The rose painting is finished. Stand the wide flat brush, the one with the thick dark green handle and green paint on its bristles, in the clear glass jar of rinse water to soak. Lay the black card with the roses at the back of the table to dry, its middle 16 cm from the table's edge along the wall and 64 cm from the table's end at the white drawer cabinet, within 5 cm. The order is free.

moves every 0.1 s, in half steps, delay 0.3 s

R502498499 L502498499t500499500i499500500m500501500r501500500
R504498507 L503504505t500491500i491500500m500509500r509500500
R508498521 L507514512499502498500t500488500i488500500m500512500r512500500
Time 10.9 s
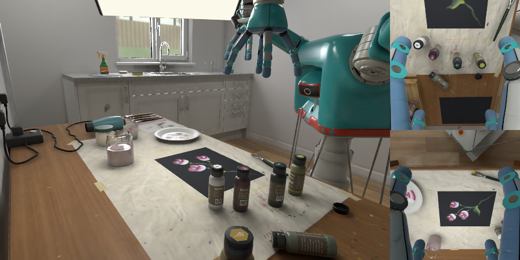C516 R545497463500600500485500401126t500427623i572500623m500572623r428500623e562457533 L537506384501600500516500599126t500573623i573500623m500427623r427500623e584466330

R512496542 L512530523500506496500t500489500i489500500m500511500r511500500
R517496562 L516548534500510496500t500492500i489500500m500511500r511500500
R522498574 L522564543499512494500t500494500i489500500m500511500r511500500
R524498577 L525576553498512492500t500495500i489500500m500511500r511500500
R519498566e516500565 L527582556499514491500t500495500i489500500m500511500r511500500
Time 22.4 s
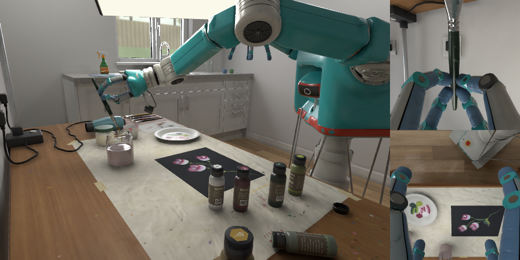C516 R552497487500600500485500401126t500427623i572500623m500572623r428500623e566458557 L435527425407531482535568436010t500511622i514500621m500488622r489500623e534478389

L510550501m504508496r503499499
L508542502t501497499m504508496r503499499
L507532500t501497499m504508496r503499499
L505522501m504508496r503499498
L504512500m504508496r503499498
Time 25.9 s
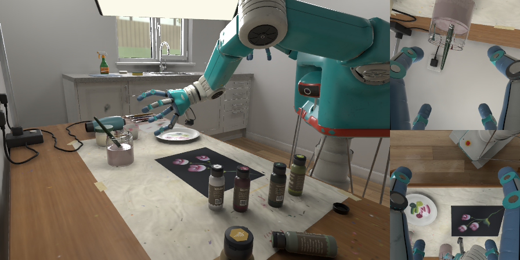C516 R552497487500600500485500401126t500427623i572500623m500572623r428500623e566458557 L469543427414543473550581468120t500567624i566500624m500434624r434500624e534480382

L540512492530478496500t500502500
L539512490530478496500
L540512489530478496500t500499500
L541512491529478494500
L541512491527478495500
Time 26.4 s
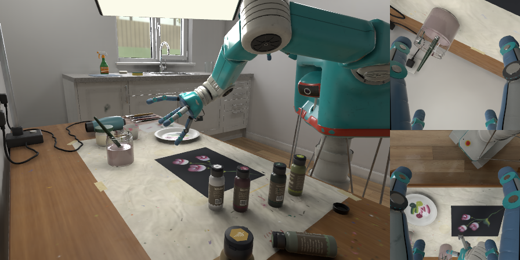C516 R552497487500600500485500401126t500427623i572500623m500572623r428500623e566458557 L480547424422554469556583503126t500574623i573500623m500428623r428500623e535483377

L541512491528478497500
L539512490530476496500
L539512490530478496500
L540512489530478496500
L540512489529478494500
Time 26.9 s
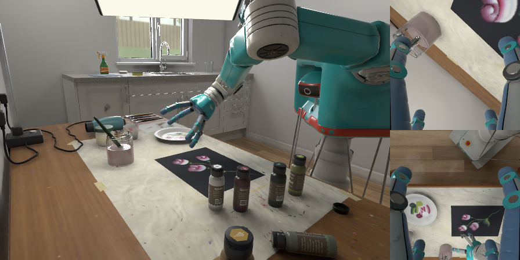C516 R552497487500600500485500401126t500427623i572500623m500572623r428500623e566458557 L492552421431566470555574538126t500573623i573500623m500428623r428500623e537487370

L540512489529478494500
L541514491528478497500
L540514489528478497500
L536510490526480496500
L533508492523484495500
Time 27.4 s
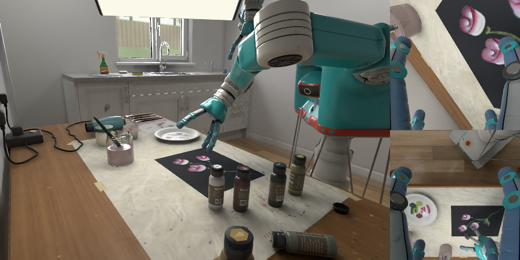C516 R552497487500600500485500401126t500427623i572500623m500572623r428500623e566458557 L503556419440577477547557568126t500573623i573500623m500428623r428500623e540491362

L526506496518488496500
L517504497513490499500
L510502496
hold
hold
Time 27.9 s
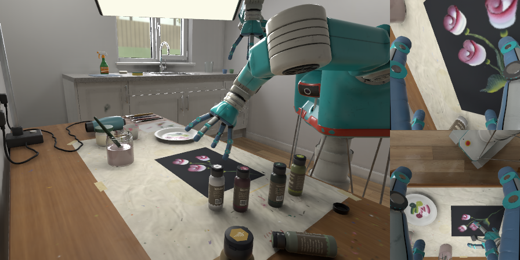C516 R552497487500600500485500401126t500427623i572500623m500572623r428500623e566458557 L510559417445582484537540584126t500573623i573500623m500428623r428500623e544494356

hold
Lt500502499i502500499m500498499r498500499
Lt500511495i511500495m500489495r489500495
Lt500522486i522500486m500477486r477500486
Lt500527480i528500479m500472479r472500479
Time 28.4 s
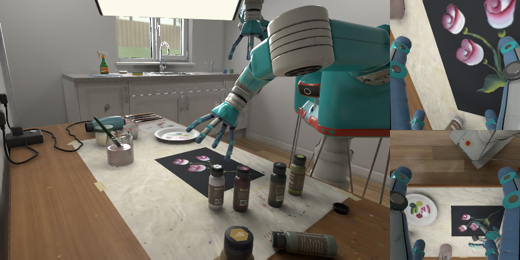C516 R552497487500600500485500401126t500427623i572500623m500572623r428500623e566458557 L511559417445582484536540584126t500573623i573500623m500427623r427500623e544494355

Lt500522481i523500480m500477480r477500480
hold
hold
hold
hold
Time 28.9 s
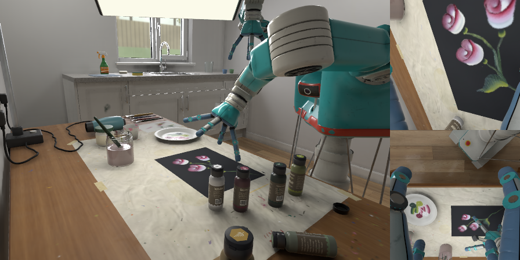C516 R552497487500600500485500401126t500427623i572500623m500572623r428500623e566458557 L511559417445582484537540584126t500602602i602500603m500399603r398500603e544494355

L502506499
L503516498
L502528496
L502536496
L504540495500502500500
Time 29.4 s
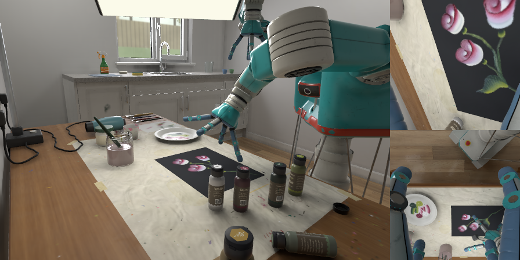C516 R552497487500600500485500401126t500427623i572500623m500572623r428500623e566458557 L511561417445582484537540584126t500604600i604500600m500396600r397500601e544495355

L503540493
L502532496
L502520499
L503512501
L503514498r499500498
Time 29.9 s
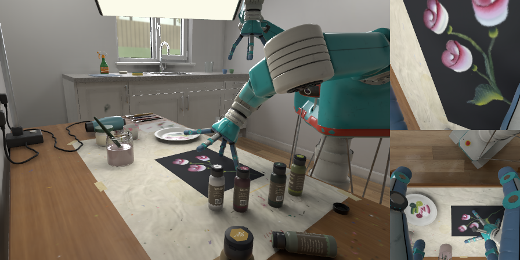C516 R552497487500600500485500401126t500427623i572500623m500572623r428500623e566458557 L511572416445582485537540584126t500604600i604500600m500396600r396500601e544502355

hold
Lt500501499
Lr498500498
L506512499
Lt500501498r498500497
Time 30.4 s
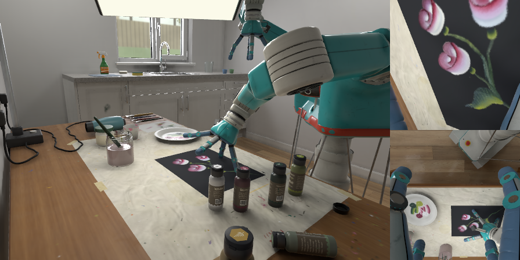C516 R552497487500600500485500401126t500427623i572500623m500572623r428500623e566458557 L511573416447583485538540583126t500605599i604500600m500396600r396500600e544502356

hold
Lt500501498
L501510497500500504500
L495508496500504504500
L484506493499510505500t500502497
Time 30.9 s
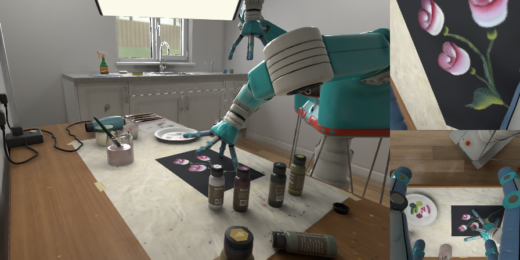C516 R552497487500600500485500401126t500427623i572500623m500572623r428500623e566458557 L511573416447584485539539584126t500604600i604500600m500396600r396500600e544502355

L470504493500520507500r498500497
L457502491500526507500
L449502489499532505500e512482481
L444502490499538505500e514482480
L445502487500540504500e515486482
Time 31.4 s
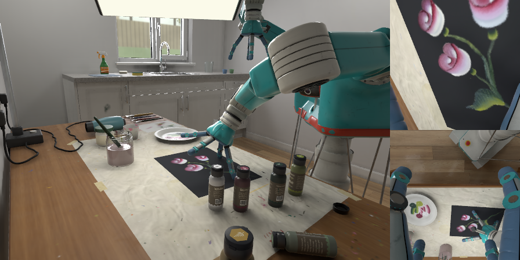C516 R552497487500600500485500401126t500427623i572500623m500572623r428500623e566458557 L505573415446584493550539578126t500605599i604500600m500396600r395500599e545499353

L446502484500538504500
L449504482500538504500
L450504476500538504500r498500498
L453504465500538504500
L457506453502536503500
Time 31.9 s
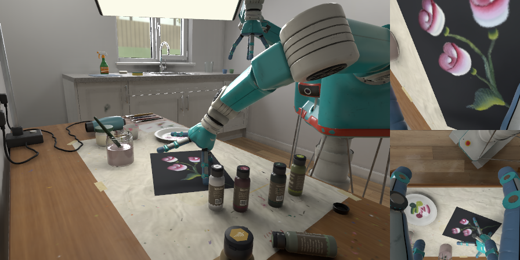C516 R552497487500600500485500401126t500427623i572500623m500572623r428500623e566458557 L491573413446583512573539556126t500605599i604500600m500396600r395500599e549494348

L464506442502530503500
L472506428502524503500r497500496
L478506418502516503500
L482506410
L486506408502498503500
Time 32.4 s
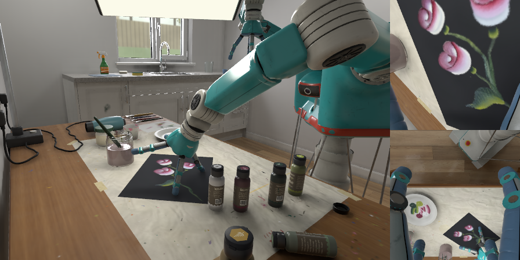C516 R552497487500600500485500401126t500427623i572500623m500572623r428500623e566458557 L481573401452584527586539532126t500605599i604500600m500396600r396500600e552488345

L484506409502490503500r497500495
L480506414502482503500
L476506419502476503500e509502492
L471506426501470502500
L466506437501466502500r497500495
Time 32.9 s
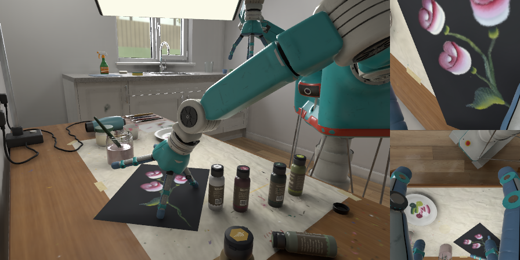C516 R552497487500600500485500401126t500427623i572500623m500572623r428500623e566458557 L476573380451583526585539535126t500605599i604500600m500396600r395500599e557487340

L464506445502464503500
L461506449500462504500
L462506453500462504500
L462506457502462503500
L462506460499462503500
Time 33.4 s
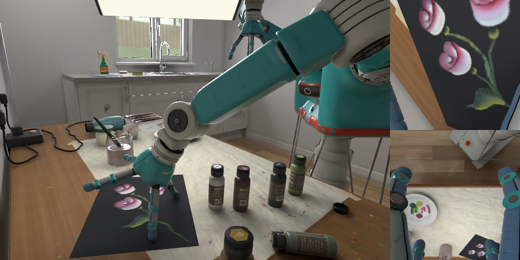C516 R552497487500600500485500401126t500427623i572500623m500572623r428500623e566458557 L466573362445583508568539561126t500605599i604500600m500396600r395500599e555488342

L464506461500464504500
L470506467500470504500
L476506472498474504500
L483506480499482505500
L490506487499490505500t500501499
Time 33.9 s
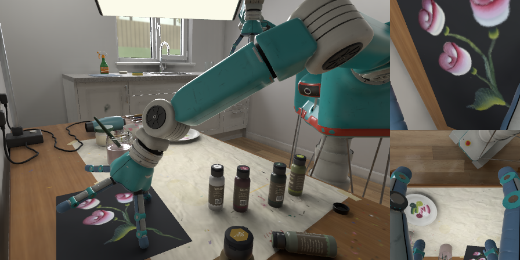C516 R552497487500600500485500401126t500427623i572500623m500572623r428500623e566458557 L458573352446584491547539580126t500605599i604500600m500396600r395500599e550491347

L493506493
hold
hold
hold
L498500497
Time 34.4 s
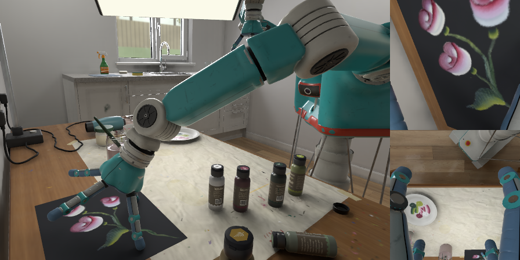C516 R552497487500600500485500401126t500427623i572500623m500572623r428500623e566458557 L455573349447583485537539584126t500605599i604500600m500396600r395500599e547493351

L498490497
L498468497r497500496
L499442498r499500498
L502422499t500501499r499500499
L502412499r499500499e517452490
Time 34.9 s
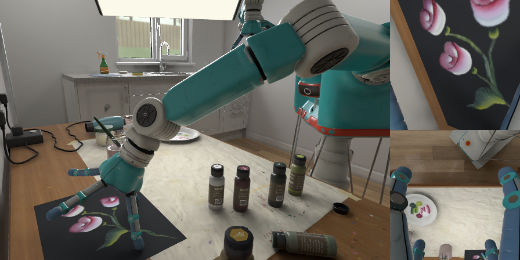C516 R551497487500600500485500401126t500427623i572500623m500572623r428500623e566458557 L455570349446583484537540584126t500605599i604500600m500396600r395500599e548491350

L501418502e513456494
L501432502
L502452499t500501498
L502474499
L502488499
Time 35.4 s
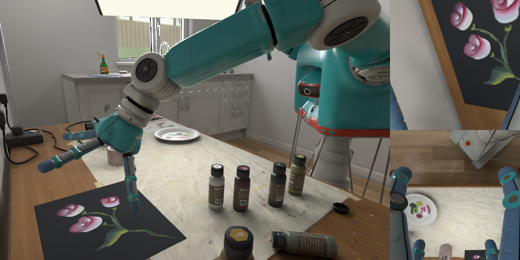C516 R552497487500600500485500401126t500427623i572500623m500572623r428500623e566458557 L455550349445582484537540584126t500604600i604500600m500396600r396500601e552480347

hold
hold
hold
hold
hold
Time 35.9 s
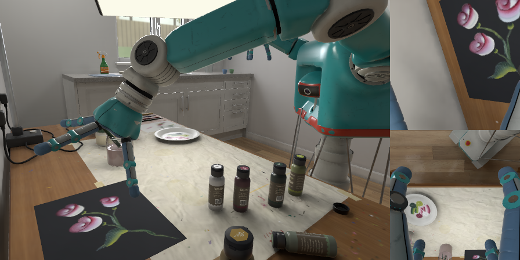C516 R552497487500600500485500401126t500427623i572500623m500572623r428500623e566458557 L455546349445582484537540584126t500603601i604500600m500396600r396500600e553479347

hold
hold
hold
hold
hold
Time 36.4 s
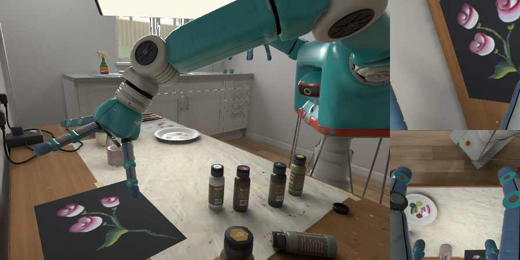C516 R552497487500600500485500401126t500427623i572500623m500572623r428500623e566458557 L455546349445582484537540584126t500603601i604500600m500396600r396500600e553479347

hold
hold
hold
hold
hold
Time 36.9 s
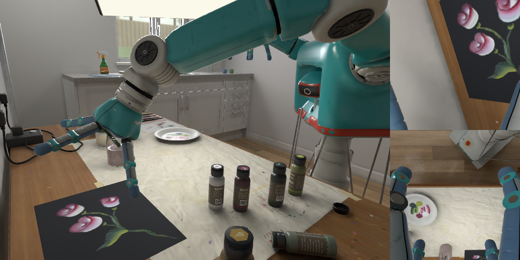C516 R552497487500600500485500401126t500427623i572500623m500572623r428500623e566458557 L455547349445582484537540584126t500603601i604500600m500396600r396500600e553479347

hold
hold
hold
hold
hold
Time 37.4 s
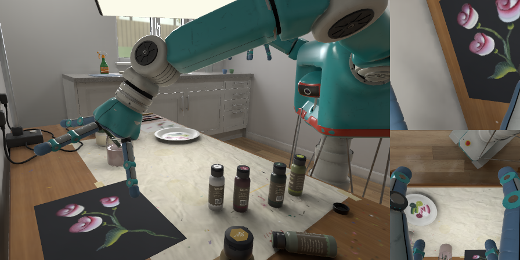C516 R552497487500600500485500401126t500427623i572500623m500572623r428500623e566458557 L455547349445582484537540584126t500603601i604500600m500396600r396500600e553479347

done
